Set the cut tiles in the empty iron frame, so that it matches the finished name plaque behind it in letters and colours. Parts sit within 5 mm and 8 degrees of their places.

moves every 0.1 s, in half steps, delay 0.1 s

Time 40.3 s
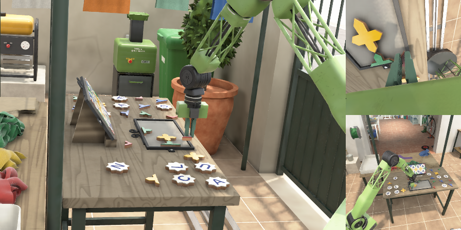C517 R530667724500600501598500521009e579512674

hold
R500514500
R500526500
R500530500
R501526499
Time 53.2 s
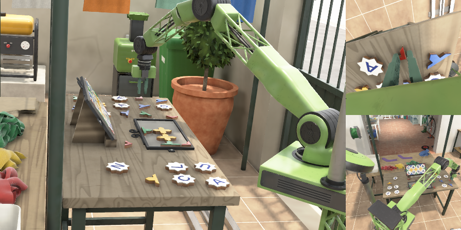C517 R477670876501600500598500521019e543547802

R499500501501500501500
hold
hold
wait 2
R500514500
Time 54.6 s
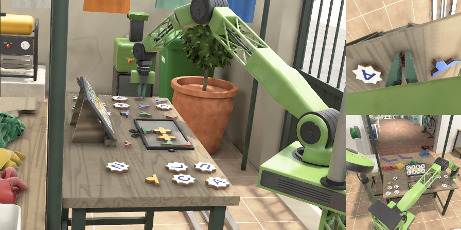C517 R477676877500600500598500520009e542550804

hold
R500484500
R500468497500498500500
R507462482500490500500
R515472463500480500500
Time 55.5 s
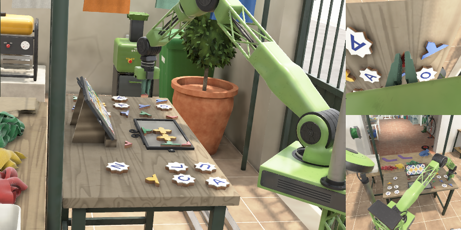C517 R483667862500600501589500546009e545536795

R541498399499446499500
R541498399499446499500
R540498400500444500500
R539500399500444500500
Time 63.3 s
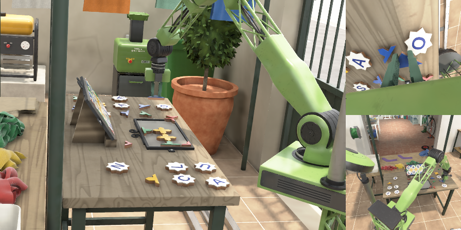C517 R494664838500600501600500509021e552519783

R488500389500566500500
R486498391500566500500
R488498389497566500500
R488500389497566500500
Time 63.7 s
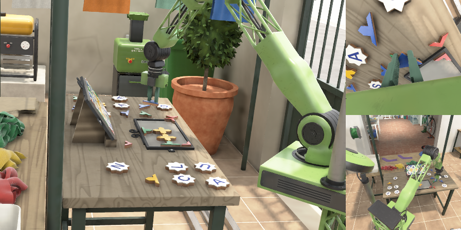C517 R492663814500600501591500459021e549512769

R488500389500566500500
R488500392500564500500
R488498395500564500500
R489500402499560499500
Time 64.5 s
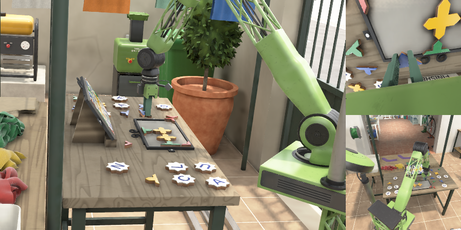C517 R487664773500600500527500404021e543503744

R500500489
hold
hold
hold
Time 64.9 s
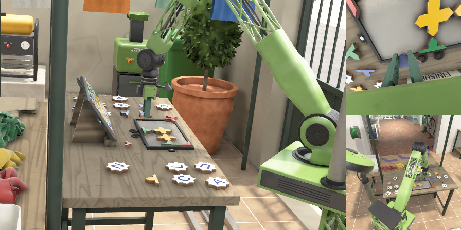C517 R487664770500600500522500402021e542503742

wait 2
R500520500
R500540500
R500548500
R500540500
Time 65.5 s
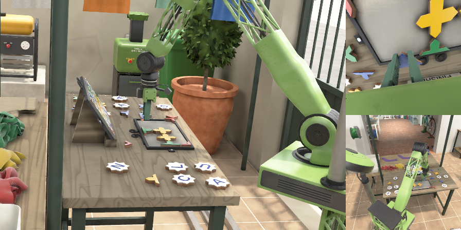C517 R487668770500600500522500402021e539506743

R500530500
R500518500
R501506499
hold
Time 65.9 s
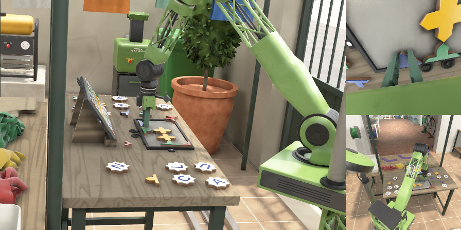C517 R487675770500600500522500402021e535510745

hold
R500500500500500500510
R500500500500500500509
hold
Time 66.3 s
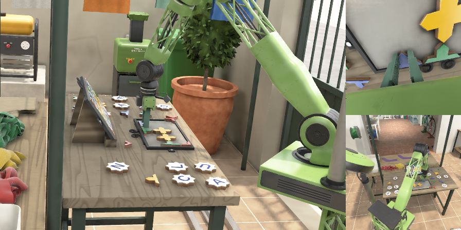C517 R487675770500600500522500402025e535510745

hold
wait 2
R500478500
R499458504500498500500
R497460520500488500500
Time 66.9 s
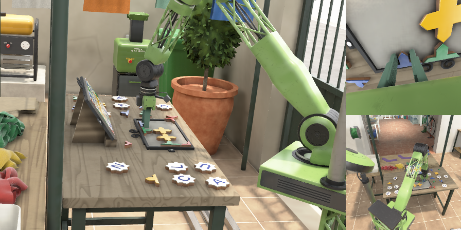C517 R487672770500600500522500402030e538507744

R489476541500476500500
R479488565499462499500
R470492582500452500500
R459498593500442500500
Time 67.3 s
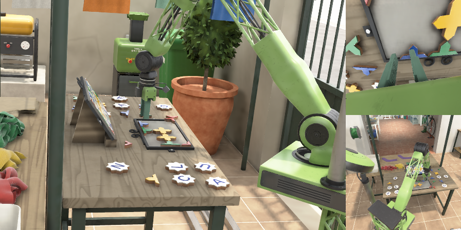C517 R484667779500600500539500408030e540507748

R450498592500436500500
R438500588500434500500
R428502581501434501500
R418500571501434501500
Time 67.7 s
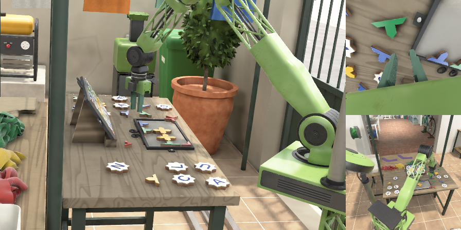C517 R473666799501600499576499436030e537515758

R410500559501434501500
R402502545501434501500
R396502534501434501500
R392502524501434501500
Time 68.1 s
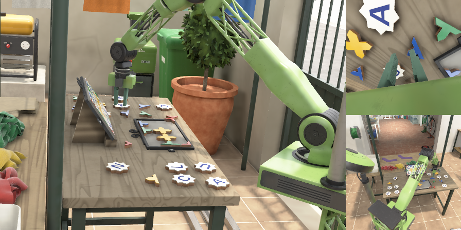C517 R451666813500600500599500487030e525532765

R391502514500434500500
R391502502500434500500
R391504497501434501500
R400506491501438501500
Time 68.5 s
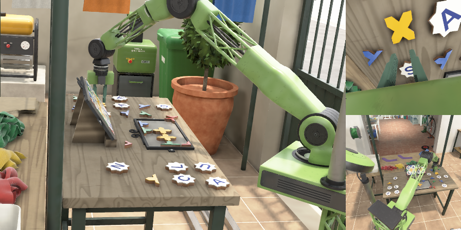C517 R430667815501600500595499531030e515544765

R414510489500444503500
R435510488500458503500
R456508492501472501500
R476506495500484500500
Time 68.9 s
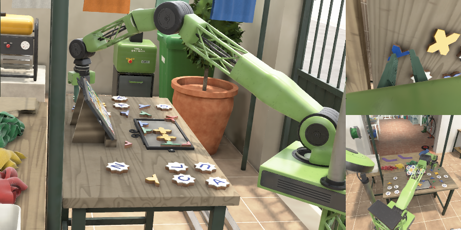C517 R411668813500600500574500567030e505559764

hold
R497500500
hold
hold
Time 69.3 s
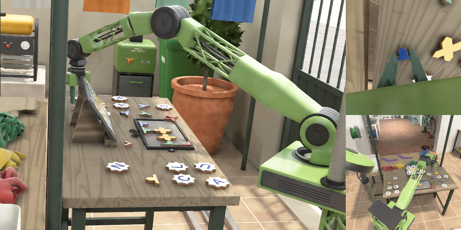C517 R408669813500600500569500572030e503562763

hold
hold
hold
R499518499
R499534499
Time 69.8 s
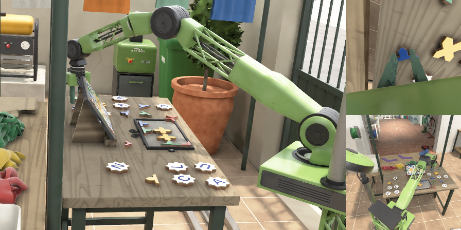C517 R408669813500600500569500572030e503562763

R497538500
R500526500500500500479
R500514500
hold
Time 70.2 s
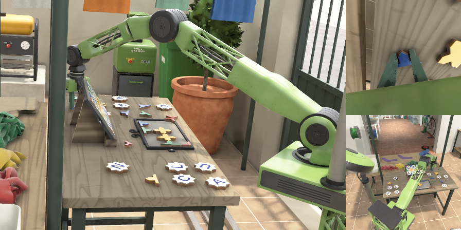C517 R408676813500600500569500572024e501566764

hold
hold
R500500500
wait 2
R500484500
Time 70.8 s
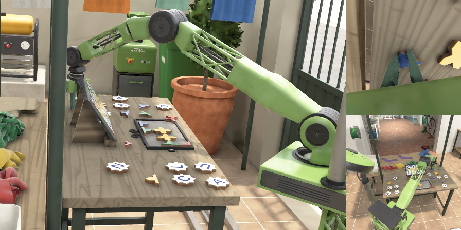C517 R408677813500600500569500572021e501566764

R500466500500502500500
R510454502500510500500
R525456503500518500500
R552456508500528500500
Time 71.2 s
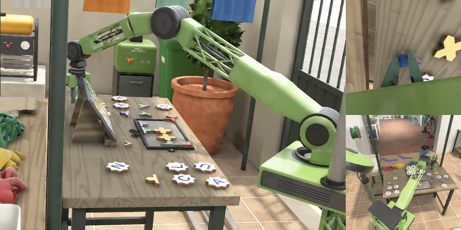C517 R409669813500600500573500568021e503562764

R575460508500536500500
R595474506500542500500
R605490499499546499500
R608496488499548499500
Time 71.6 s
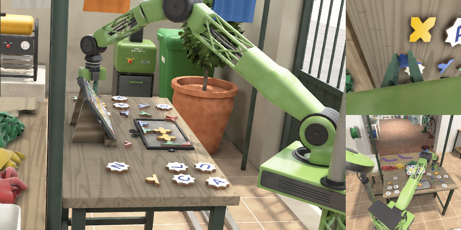C517 R427663814500600500589500545021e513545764

R606498478499550499500
R604498464500550500500
R600498454501548499500
R593498444500548497500
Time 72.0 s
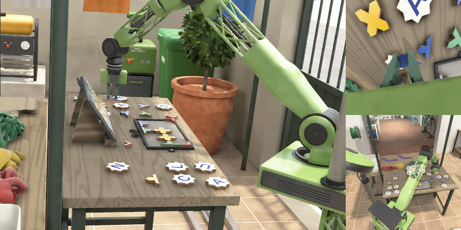C517 R453662807499600501600501504021e529524760

R587500435499548499500
R581500425499548499500
R572498416499548499500
R564500411499548499500
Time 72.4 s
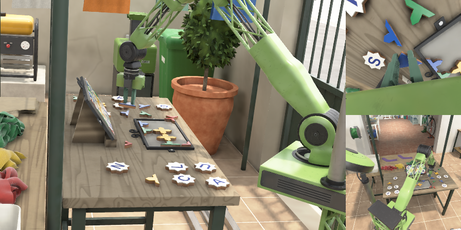C517 R469662793500600501596500471021e535515755

R560500409499548499500
R554500406499548499500
R548498400499550499500
R544500399500550500500
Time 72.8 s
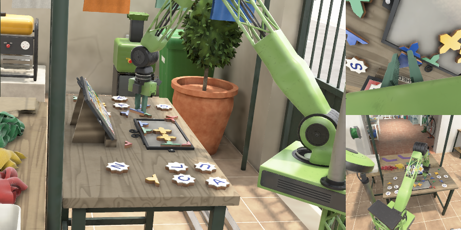C517 R482662772500600500579500438021e540505744

R540500397500548500500
R536500396499548499500
R533500396499548499500
R527504404499546499500
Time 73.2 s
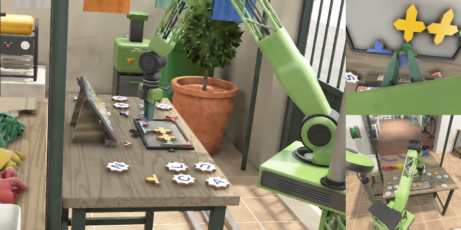C517 R491663747500600501546500411021e543498727

R521504416497540500500
R514504437499532501500
R511504456500522500500
R506504477499512499500
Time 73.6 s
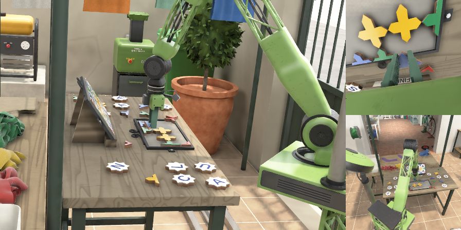C517 R495663733500600500524500403021e543496720

R503502492
hold
R499500499
hold
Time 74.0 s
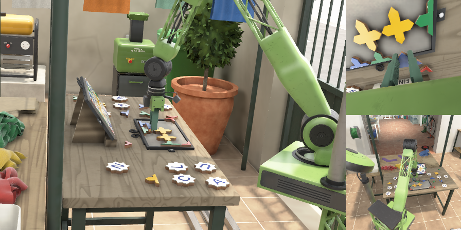C517 R495664731500600500521499402021e542496718

hold
hold
R500520500
R500540500
R500550500
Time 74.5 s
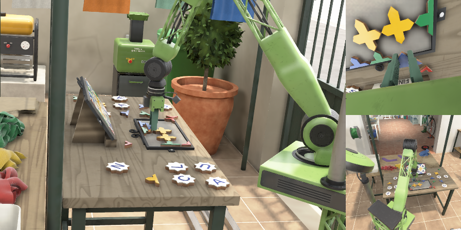C517 R495665731500600500521499402021e541497719

R500542500501500501500
R500530500
R500516500
R500506500
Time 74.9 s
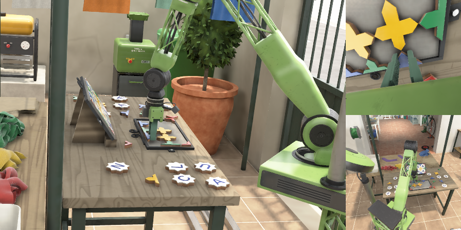C517 R495675731500600500521500402021e534503721

hold
hold
R500502500500500500510
R500502500500500500509
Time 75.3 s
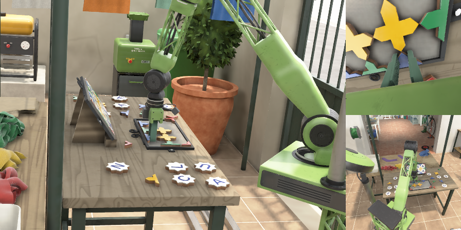C517 R495675731500600500521500402021e533503721

hold
hold
hold
hold
R500480500
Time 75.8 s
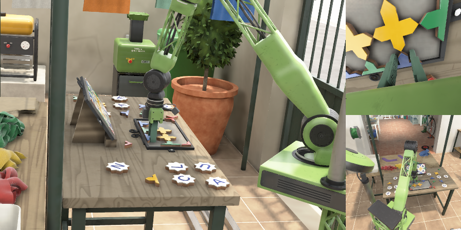C517 R495675731500600500521500402030e533503721

R499458504
R491458517500496500500
R480476534500492500500
R467488555500488500500
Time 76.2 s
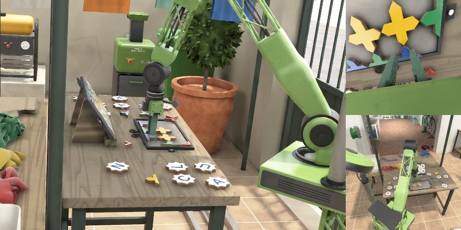C517 R494668733500600500523500403030e538499720

R459490570500484500500
R453496581500482500500
R450500587500482500500
R448500590500480500500
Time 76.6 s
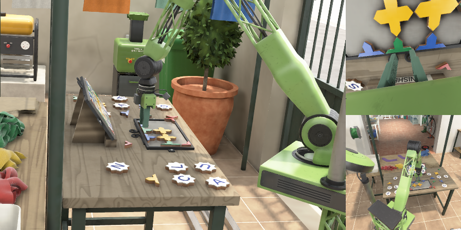C517 R484667749500600500535500406030e538502728

R448500590500480500500
R448500590501480501500
R449500588501480501500
R449502588501480501500
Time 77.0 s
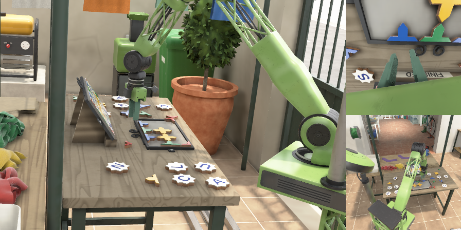C517 R473666769500600499549499413030e534508740

R448500590501480501500
R448500590501480501500
R449502588500480500500
R449502588500480500500
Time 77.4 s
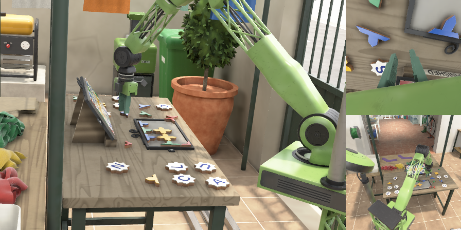C517 R461666789500600499562499421030e530517751

R449502588501480501500
R449500588501480501500
R448500590501480501500
R446502588501480501500
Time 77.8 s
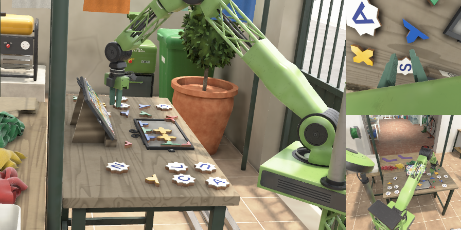C517 R450666809500600499573499432030e526527761

R448504587501480501500
R453506581501482501500
R459510570500484500500
R469510552500488500500
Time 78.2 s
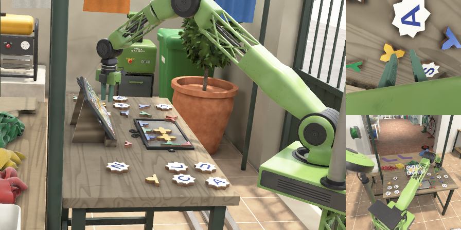C517 R438668829500600499583499445030e520544774

R480510536501492501500
R490504518501494501500
R496502507
hold
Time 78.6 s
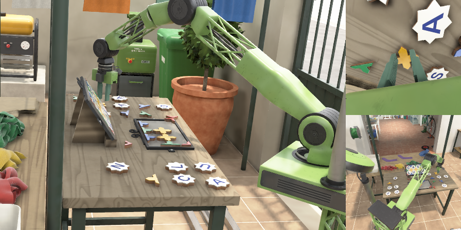C517 R435669834500600499586500449030e519549777

hold
hold
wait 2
R500518500
R499536501
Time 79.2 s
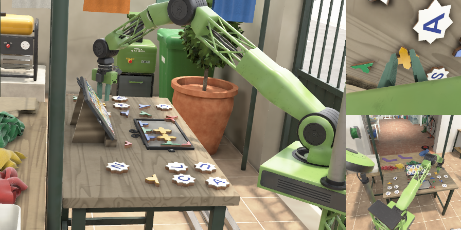C517 R435669834500600500586500449030e518549777

R499538501
R500524500501500501479
R501512499
R500508500
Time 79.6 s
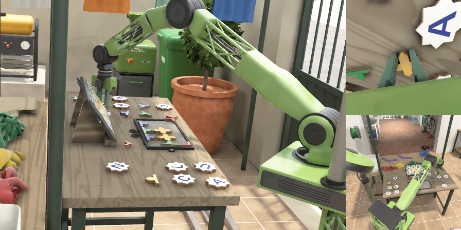C517 R435676834500600500586500449026e517553778

hold
hold
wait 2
R500486500
R501468499
